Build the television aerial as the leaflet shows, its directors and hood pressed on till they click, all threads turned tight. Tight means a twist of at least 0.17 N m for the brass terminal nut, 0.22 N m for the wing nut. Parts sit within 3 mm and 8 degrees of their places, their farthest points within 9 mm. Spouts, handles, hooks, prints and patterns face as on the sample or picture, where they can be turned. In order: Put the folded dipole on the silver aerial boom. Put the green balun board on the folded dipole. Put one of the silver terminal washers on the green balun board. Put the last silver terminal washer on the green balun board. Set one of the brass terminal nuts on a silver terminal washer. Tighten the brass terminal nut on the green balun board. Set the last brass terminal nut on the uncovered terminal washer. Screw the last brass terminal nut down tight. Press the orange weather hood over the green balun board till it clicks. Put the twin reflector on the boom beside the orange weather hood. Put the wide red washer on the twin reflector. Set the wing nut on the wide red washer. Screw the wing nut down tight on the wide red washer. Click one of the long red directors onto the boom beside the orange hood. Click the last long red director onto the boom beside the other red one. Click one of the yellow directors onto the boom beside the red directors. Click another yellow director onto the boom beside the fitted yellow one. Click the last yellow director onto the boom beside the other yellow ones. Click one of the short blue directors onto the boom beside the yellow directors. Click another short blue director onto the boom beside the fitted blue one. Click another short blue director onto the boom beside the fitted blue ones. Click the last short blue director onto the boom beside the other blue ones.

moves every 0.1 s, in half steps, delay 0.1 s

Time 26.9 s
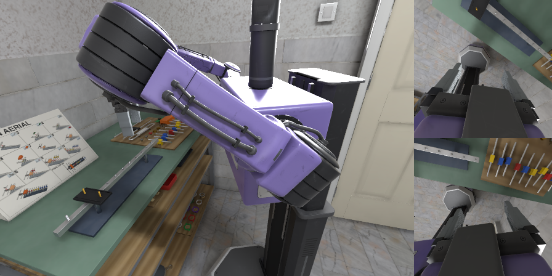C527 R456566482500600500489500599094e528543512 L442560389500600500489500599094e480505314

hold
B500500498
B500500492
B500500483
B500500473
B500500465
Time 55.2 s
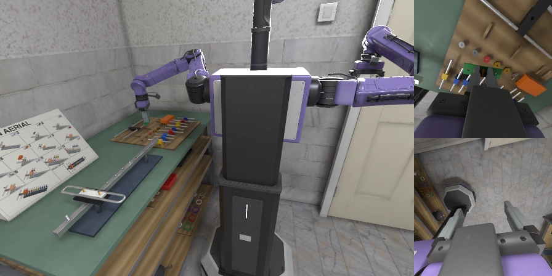C527 R673566476500600500596500473094e674543398 L405607521500600501493499600017e484526531

L495482311498448499500e435486484
L495482311498448499500e419494481
L495484311498446499500e405496473
L493486311498446499500e394504468
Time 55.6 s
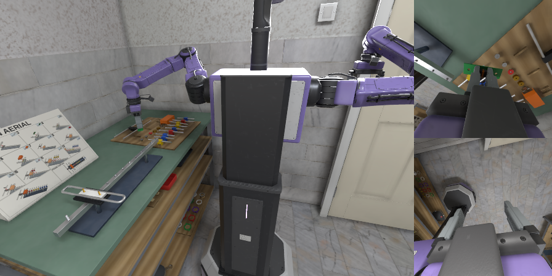C527 R673566476500600500596500473094e674543398 L404604492500600501467499594017e475523528

L493488311498446499500e382508456
L494488309498448499500e374514443
L494490309498448499500e368518428
L494492309497450501500e369526415
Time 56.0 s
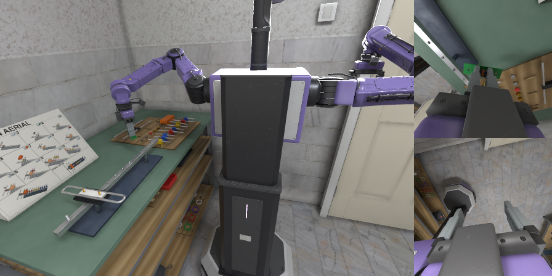C527 R673566476500600500596500473094e674543398 L403602464500600501442499581017e458523522

L494492309497450501500e371534402
L494494309497452501500e376542390
L494496309497452501500e382556377
L494500309498454499500e392572366
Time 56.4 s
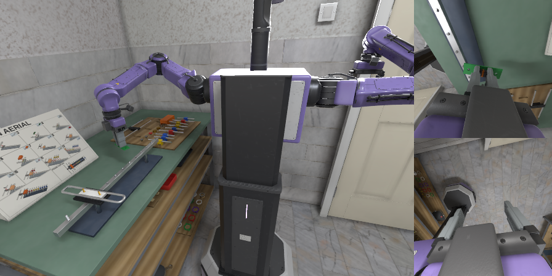C527 R673566476500600500596500473094e674543398 L403601435500600501422499563017e438527508

L494502309498458499500e403598355
L496506310498462499500e417622344
L495510311497464501500e438630336
Re497494497 L495514325497468501500e462612336
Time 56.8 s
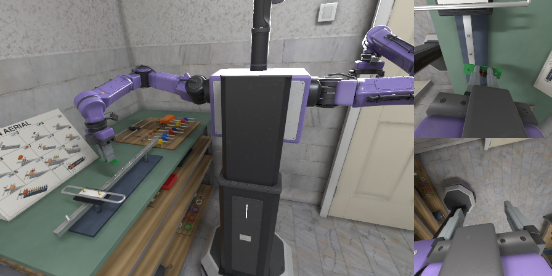C527 R673566476500600500596500473094e674543398 L402601406500600501410500543017e422540486

L496514343497474501500e481580347
L498514374499480502500e495546375
L498510407499486502500
L499506445
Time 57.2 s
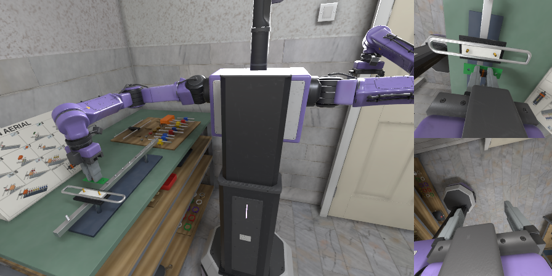C527 R672566475500600500596500473094e674542398 L401603381501600501404501529017e417555463

hold
hold
hold
L499498497
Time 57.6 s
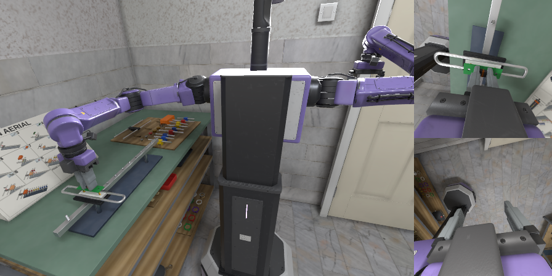C527 R673566476500600500596500473094e674543398 L401604374500600500403500526017e418557456

hold
hold
L500500500
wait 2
L499502502
L499506502
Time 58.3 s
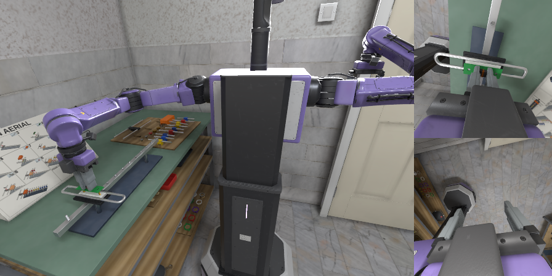C527 R673566476500600500596500473094e674543398 L401604374500600500403500526017e418557456

L497508501
L497512501
L498512499
L500514500
